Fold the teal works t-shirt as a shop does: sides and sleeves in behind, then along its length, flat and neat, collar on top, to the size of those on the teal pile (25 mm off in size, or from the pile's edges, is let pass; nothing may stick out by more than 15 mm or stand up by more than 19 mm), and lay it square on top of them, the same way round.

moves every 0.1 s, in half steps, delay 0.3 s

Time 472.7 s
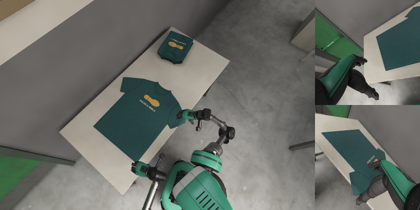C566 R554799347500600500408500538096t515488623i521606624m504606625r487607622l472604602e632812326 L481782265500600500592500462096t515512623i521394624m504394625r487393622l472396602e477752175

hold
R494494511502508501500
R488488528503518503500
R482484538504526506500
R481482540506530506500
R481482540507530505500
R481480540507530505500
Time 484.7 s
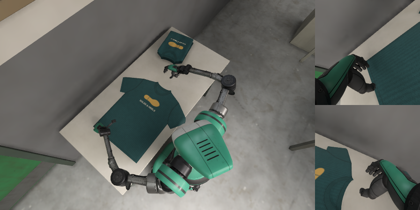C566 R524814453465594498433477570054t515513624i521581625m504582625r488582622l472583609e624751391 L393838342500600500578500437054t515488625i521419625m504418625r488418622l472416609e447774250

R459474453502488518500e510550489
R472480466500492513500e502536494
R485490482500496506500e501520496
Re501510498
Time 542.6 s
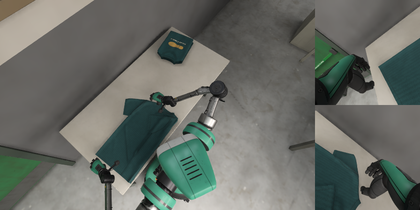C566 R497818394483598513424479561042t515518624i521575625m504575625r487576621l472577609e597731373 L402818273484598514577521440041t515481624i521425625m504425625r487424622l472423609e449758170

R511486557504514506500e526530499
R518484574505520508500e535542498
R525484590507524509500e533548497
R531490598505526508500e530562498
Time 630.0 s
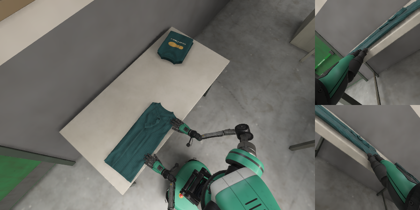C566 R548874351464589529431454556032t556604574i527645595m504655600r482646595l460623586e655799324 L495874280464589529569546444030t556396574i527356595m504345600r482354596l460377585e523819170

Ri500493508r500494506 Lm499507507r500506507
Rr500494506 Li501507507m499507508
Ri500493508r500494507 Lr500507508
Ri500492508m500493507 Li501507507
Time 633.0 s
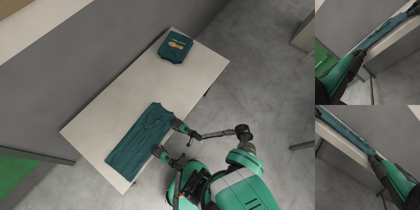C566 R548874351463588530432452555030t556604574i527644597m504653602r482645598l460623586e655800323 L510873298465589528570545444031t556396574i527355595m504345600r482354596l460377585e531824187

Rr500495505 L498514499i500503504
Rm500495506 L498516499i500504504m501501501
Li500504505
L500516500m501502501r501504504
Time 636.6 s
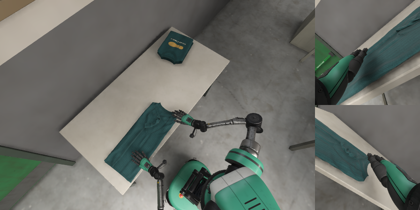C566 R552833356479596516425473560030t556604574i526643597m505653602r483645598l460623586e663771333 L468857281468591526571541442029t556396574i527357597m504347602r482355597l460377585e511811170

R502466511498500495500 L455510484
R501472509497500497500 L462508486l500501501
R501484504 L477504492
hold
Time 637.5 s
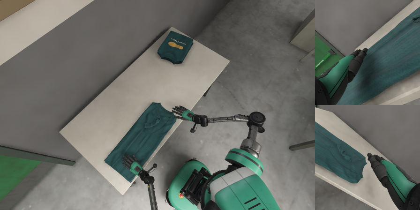C566 R552824359483598513424478561030t556604574i526644597m505653602r483645598l460623586e664766334 L455859277469591526571540442029t556396574i527357597m504347602r482355597l460377585e508807168

R501502498 L503502499
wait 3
L503506499
L506514496501498503500
L506522494502498505500
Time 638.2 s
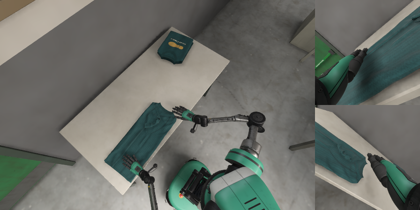C566 R552824359483598513424478561030t556604574i526644597m505653602r483645598l460623586e664767334 L456859276469591526571540442029t556396574i527357597m504347602r482355597l460377585e509808168

L506528496503500503500
L503532497
L503534499502500501500
L500532500
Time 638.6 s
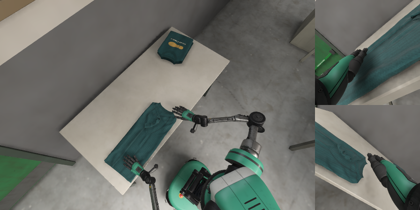C566 R552824359483598513424478561030t556604574i526643597m505653602r483645598l460623586e664767334 L457863276466590527570543443029t556396574i527357597m504347602r482355597l460377585e511810168

L500526500e505504508
L503516499
L501504498
hold
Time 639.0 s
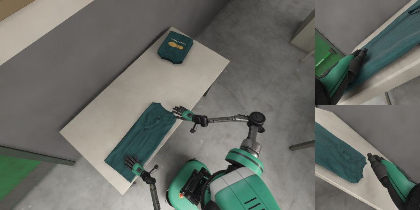C566 R552824359483598513424478561030t556604574i526644597m505653602r483645598l460623586e664766334 L457870276466590527570543444029t556396574i527357597m504347602r482355597l460377585e513812170

hold
hold
L500500500
L498500499
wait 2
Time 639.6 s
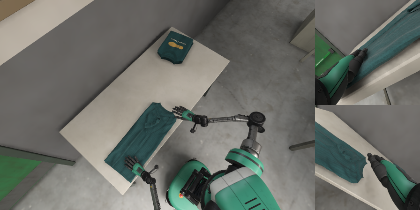C566 R552824359483598513424478561030t556604574i526644597m505653602r483645598l460623586e664766334 L457871275466590527570544444029t556396574i527357597m504347602r482355597l460377585e513812170

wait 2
L500502500
L500504500
L500506500
hold
L500504500
L499504497
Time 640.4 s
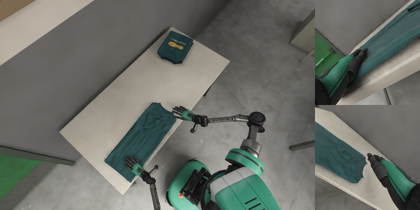C566 R552824359483598513424478561030t556604574i526643597m505653602r483645598l460623586e664766334 L457871275466590527570544444029t556396574i527357597m504347602r482355597l460377585e514812170

L496506494
L493506489
L490506486
L488504485t500500501
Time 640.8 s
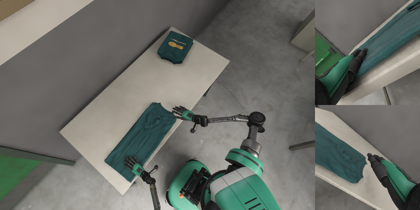C566 R552824359483598513424478561030t556604574i526643597m505653602r483645598l460623586e664766334 L456872275466590527570544444029t556396574i527357597m504347602r482355597l460377585e514813170

L487504483
L486504480
L484504479t496499501
L484504479t495499501
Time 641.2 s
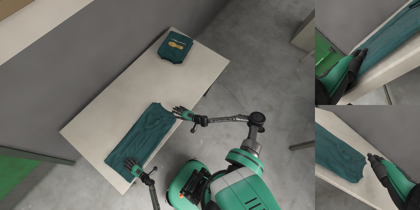C566 R552824359483598513424478561030t556604574i526643597m505653602r483645598l460623586e664766334 L454873272466590528570544444030t557396574i527357597m504347602r483355597l460377585e514812169

L482504479t495499501
L482504479t501501501
L483506477
L483506477
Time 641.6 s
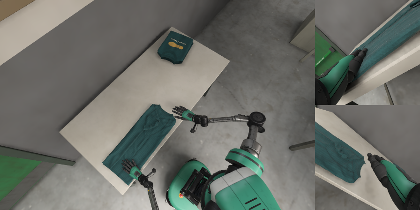C566 R552824359483598513424478561030t556604574i526644597m505653602r483645598l460623586e664766334 L451873268466590528570544444029t553395574i527357597m504347602r483355597l460377585e513811166

L482506474
L482506474
L481506476
L481506476
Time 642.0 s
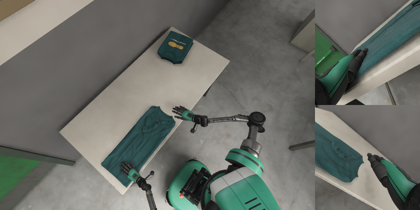C566 R552824359483598513424478561030t556604574i526644597m505653602r483645598l460623586e664766334 L448873264466590528570544444030t557396574i527357596m505347602r483355597l460377585e513810164

L483506477t498500500
L483506477
L483506477
L485506477
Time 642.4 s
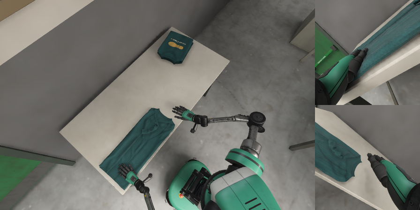C566 R552824359483598513424478561030t556604574i526643597m505653602r483645598l460623586e664766334 L445873260466590528570544444030t556396574i527357596m505346602r483355597l460377585e512808161

L484506479t499500501i500500501
L486506480m499500501
L485506482
L487506483
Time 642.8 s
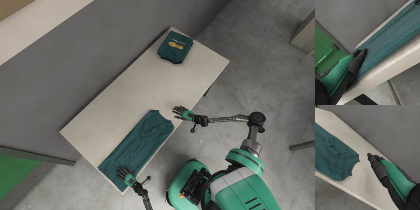C566 R552824359483598513424478561030t556604574i526644597m505653602r483645598l460623586e664766334 L442873256466590528570544444030t556397574i527357596m505346602r483355597l460377585e512807159

L488506485m500501501
L493506489t498500501m500501500
hold
Li500501500
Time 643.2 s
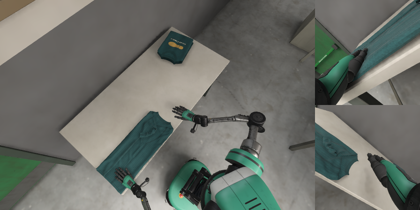C566 R552824359483598513424478561030t556604574i526644597m505653602r483645598l460623586e664766334 L439873253466590528570544444030t556396574i527356597m504346602r483355597l460377585e512806158

hold
hold
L499506497498500499500
Lm500500501
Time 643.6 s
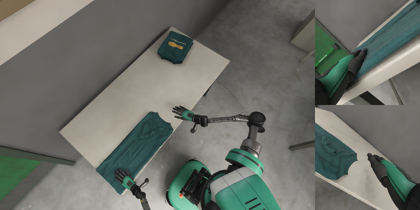C566 R552824359483598513424478561030t556604574i526644597m505653602r483645598l460623586e664766334 L439873252466590528570544444029t555396574i527357597m504347601r483355597l460377585e512806158

Li500499500
L499508497
L496508494
L491508490i500501501
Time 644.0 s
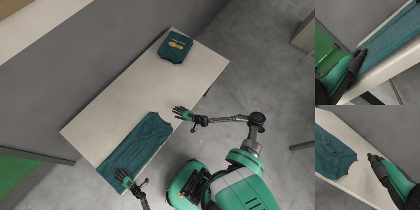C566 R552824359483598513424478561030t556604574i526644597m505653602r483645598l460623586e664766334 L439873252466590527570544444030t555396574i527356596m504346601r483355597l460377585e511806158

L487510489
L488510487t498500501
L488510487t497499501m500501501
L488510487t496499501m500502501
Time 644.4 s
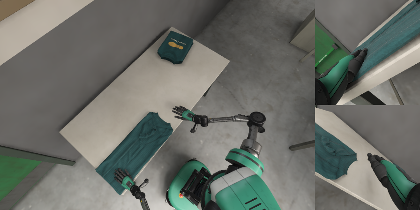C566 R552824359483598513424478561030t556604574i526644597m505653602r483645598l460623586e664766334 L438873251466590528570544443030t556396574i527356597m504346602r483355597l460377585e511806158

L488508487
L488510487
L488510487
L489508490i499501501
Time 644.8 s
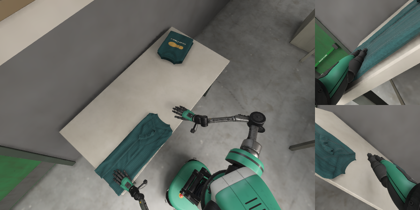C566 R552824359483598513424478561030t556604574i526644597m505653602r483645598l460623586e664766334 L436873250466590528570544443029t554396574i527356596m505347601r483355597l460377585e511805158

L491510490t498500501
hold
hold
hold
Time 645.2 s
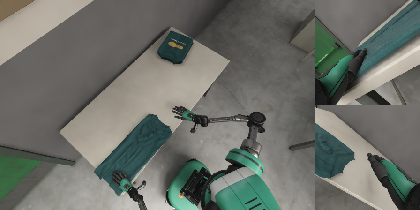C566 R552824359483598513424478561030t556604574i526644597m505653602r483645598l460623586e664766334 L434873248466590528570544443029t553395574i527357597m505347601r483355597l460377585e511805157

L497488497m499501502
L497466497
L498446499
L502438501499498497500t503500500m500499499
L503434499498496495500i501500499
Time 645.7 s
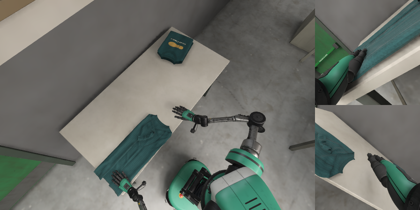C566 R552824359483598513424478561030t556604574i526644597m505653602r483645598l460623586e664766334 L434871247466590527570543444028t552395575i526357597m504347602r483355597l460377585e509802155

L506432496494494494500t503500499
L508434490491490490500
L509434488490488486500i500499500
L510436489491488484500t501501500i500500501
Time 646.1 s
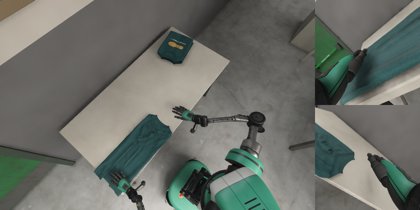C566 R552824359483598513424478561030t556604574i526643597m505653602r483645598l460623586e664766334 L434858247467591525572541444029t554396575i527357597m504347602r483355597l460377585e505793151

L510436489490488486500i500500501
L510440489490488486500t500500501
L509442486492486487500
L509448486492486487500
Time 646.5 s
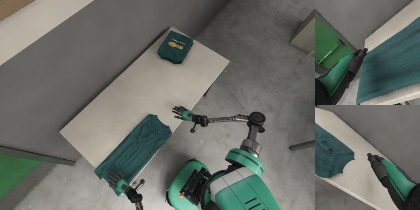C566 R552824359483598513424478561030t556604574i526644597m505653602r483645598l460623586e664766334 L436845244475595516580530449029t555396574i527357597m504347602r483355597l460377585e501783148

L509454488493486489500
L510462491493488489500e490482503
L507470492495490492500
L504482495498494495500
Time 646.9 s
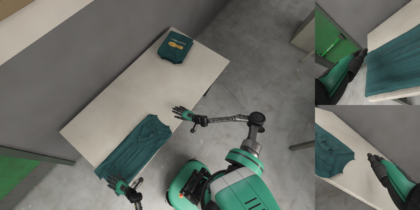C566 R552824359483598513424478561030t556604574i526644597m505653602r483645598l460623586e664766334 L439833241483598509587519455030t555396575i527357597m504347602r483355597l460377585e500779147

L501492498
hold
hold
hold
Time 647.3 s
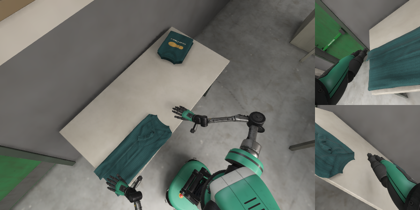C566 R552824359483598513424478561030t556604574i526644597m505653602r483645598l460623586e664767334 L441828240488599505591514461030t555396575i527357597m504347602r483355597l460377585e499777147

Lt511508504i499505505m500502503
Lt523533520i497512512m500513511r501506506l501502502
Lt515563538i495527522m500530520r502516514l504506507
Lt480586545i495527519m500535518r504524518l508512513
Lt441587531m500532511r504529517l509514513
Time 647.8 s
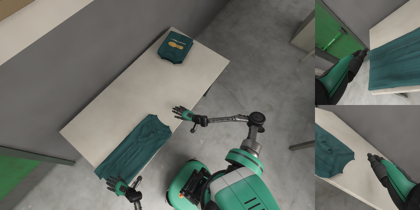C566 R552824359483598513424478561030t556604574i526644597m505653602r483645598l460623586e664767334 L440828240488599505591513460031t560400577i527359600m504347603r483355597l460377585e499777147

Lt449557514i499514507m500520505l507510509
Lt465530499r501514506l503504504
Lt488512497l502505503
Lt493505498m500501500
